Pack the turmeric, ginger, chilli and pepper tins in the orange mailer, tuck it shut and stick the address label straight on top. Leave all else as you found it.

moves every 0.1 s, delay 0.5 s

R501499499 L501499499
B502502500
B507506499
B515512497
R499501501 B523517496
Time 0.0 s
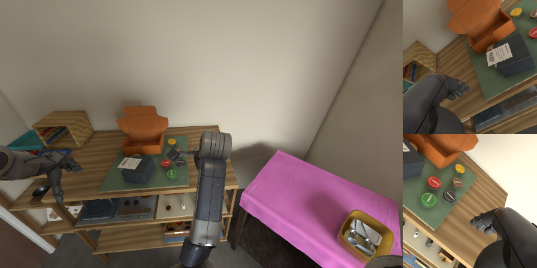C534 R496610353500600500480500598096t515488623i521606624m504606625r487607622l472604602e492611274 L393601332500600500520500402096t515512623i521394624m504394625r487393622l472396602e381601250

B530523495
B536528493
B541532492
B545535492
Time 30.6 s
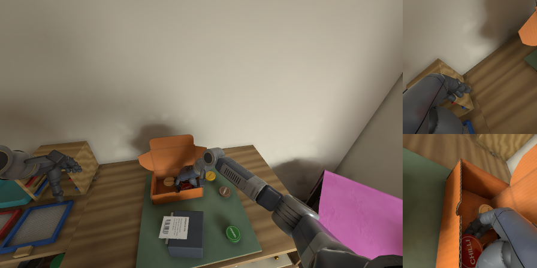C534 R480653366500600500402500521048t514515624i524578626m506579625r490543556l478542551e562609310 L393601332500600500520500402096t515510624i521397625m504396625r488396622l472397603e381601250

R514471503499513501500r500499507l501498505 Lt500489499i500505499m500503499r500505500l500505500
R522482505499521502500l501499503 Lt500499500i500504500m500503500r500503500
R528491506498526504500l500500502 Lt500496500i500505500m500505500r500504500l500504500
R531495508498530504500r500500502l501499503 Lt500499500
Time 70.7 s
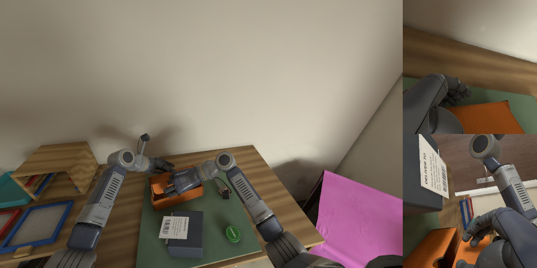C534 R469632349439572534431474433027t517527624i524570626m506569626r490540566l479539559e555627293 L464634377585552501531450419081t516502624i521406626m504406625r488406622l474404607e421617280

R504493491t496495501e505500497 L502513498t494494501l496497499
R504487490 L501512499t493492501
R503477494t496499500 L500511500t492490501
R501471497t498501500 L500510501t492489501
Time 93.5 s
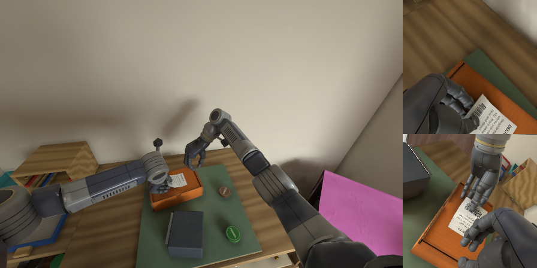C534 R490627375500600500407500463013t515533624i524560625m506561625r490540567l479539559e547591322 L462635362548577542587454486000t516457624i521440625m504450625r488450622l473448609e401577291

R478511492
R484512494500499501500
R489513495
R493512495
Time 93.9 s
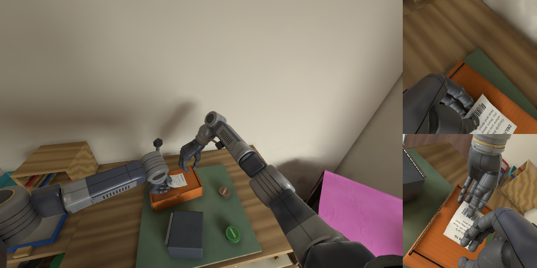C534 R483629373498600499407497463013t515533624i524560625m506561625r490540567l479539559e545592322 L462636362548577542588454486000t516457624i521440625m504450625r488450622l473448609e400577291

R497511496
R500508498
hold
hold
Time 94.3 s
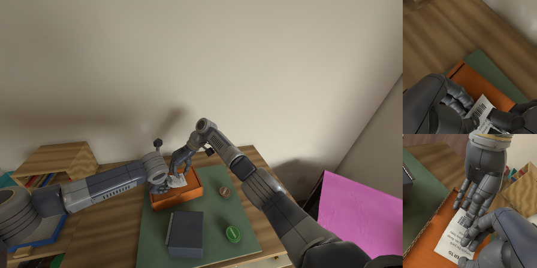C534 R474635370496600498408495462013t515533624i524560625m506561625r490540567l479539559e539593321 L462636362548577542588454486000t516458624i521440625m504451626r488450622l473448609e401577291

Ri500502501 L499499499t499496499m500504498
Rt501500500 L498498498t500499499i500501500m500501499
L497497498t500501500i500499500m500499500r500499500l500499500
R501505499 L496497498t500502500i500498500m500498500r500497500l500497500
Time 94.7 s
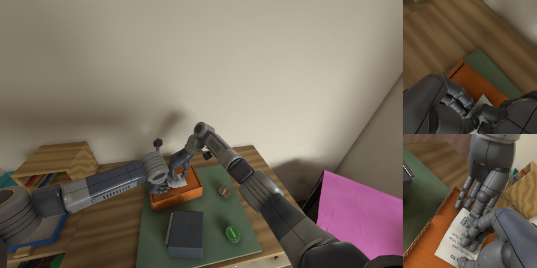C534 R472638370495600498408494462012t515533624i524559625m506561625r490540567l479539559e538595320 L462636362548577542588454486000t516458624i521440625m504450626r488450622l473448609e400577291

Ri500503501 L491497496t500504500i500496500m500497500r500496500l500496500
L485497494t500505500i500495500m500496500r500495500l500495500
Rt500498501 L481496493t499507500i500492500m500490499r500491500l499491500
L482495492t499506500i500492500r500492500l500493500e485494489
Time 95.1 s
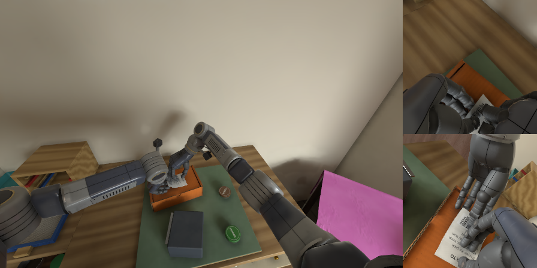C534 R472638370495600498408494462012t515533624i524559625m506561625r490540567l479539559e538595320 L462636362548577542587454486000t516458624i521440625m504450626r488450622l473448609e400577291

Rt499497502i500499500 L482490492i500493500l500494500
Rt499497501 L483486493t500503500
Rt499496501 L490490496l500499500
Li500499501
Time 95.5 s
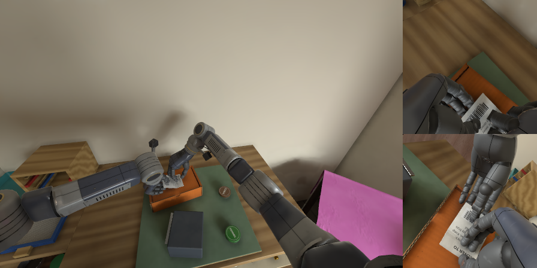C534 R472638370495600498408495462011t516535623i524562626m506561625r490540567l479539559e538595320 L458635360548577542588454486007t516462624i521436625m504445626r488445622l473443609e397577289

Rt499495501 L501500499i500500501
Li500501500
Li500502500
Rt498495501 Li500502500
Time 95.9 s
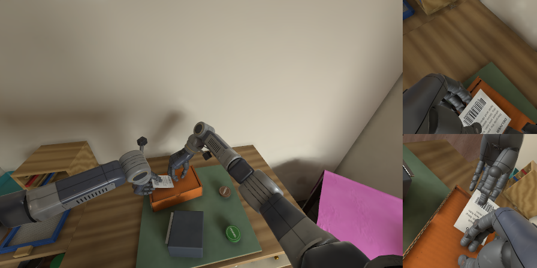C534 R472638370495600498408495462011t516535624i524562626m506561625r490540567l479539559e538595320 L451631358548577542588454486019t515467624i521428625m504438625r488438622l473436609e391574284

Rt498494501 Li500502500
hold
Rt498494501 Li500501500
Rt498494501 Li500501500
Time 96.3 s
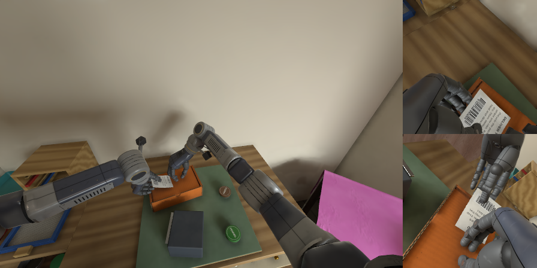C534 R472638370495600498408495462011t516535624i523561626m506561625r490540567l479539559e538595320 L450630357548577542588454486020t515468624i521428626m504438625r488438622l473436609e390574283

hold
Rt498493501
hold
hold
